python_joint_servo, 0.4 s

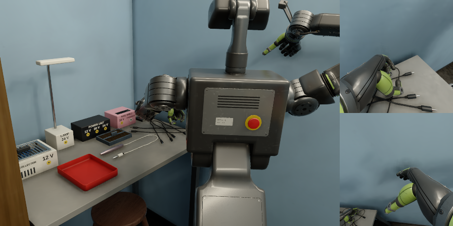R joints 28 131 31 141 -75 65 -49, 326 -209 496, 60 44 -67, 64 -77 7, 96, tips 15 -12 123, 21 106 124, 4 106 125, -13 107 122, -28 104 102. L joints 57 17 -25 37 75 -82 -39, 598 164 54, -34 -34 -88, -69 72 0, 20, tips 17 -23 106, 17 -71 108, 6 -44 74, -10 -40 66, -21 -39 60. Torso joints 425. Base. Camera -836 171 624, 94 3 -33, 4 -100 2
right.servo_j([0.494, 2.289, 0.549, 2.456, -1.309, 1.138, -0.848])
right.gripper.move(0.096)
right.move_thumb(0.015, -0.012, 0.123)
right.move_index(0.021, 0.106, 0.124)
right.move_middle(0.004, 0.106, 0.125)
right.move_ring(-0.013, 0.107, 0.122)
right.move_little(-0.028, 0.104, 0.102)
left.servo_j([1.002, 0.303, -0.442, 0.644, 1.316, -1.423, -0.686])
left.gripper.move(0.020)
left.move_thumb(0.017, -0.023, 0.106)
left.move_index(0.017, -0.071, 0.108)
left.move_middle(0.006, -0.044, 0.074)
left.move_ring(-0.010, -0.040, 0.066)
left.move_little(-0.021, -0.039, 0.060)
torso.move(0.425)
base.move(0.000, 0.000, 0.000)

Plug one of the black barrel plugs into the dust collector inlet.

right.servo_j([0.495, 2.288, 0.549, 2.456, -1.308, 1.139, -0.848])
left.servo_j([1.043, 0.262, -0.460, 0.522, 1.300, -1.402, -0.782])
left.move_thumb(0.017, -0.022, 0.106)
base.move(0.000, 0.000, -0.001)
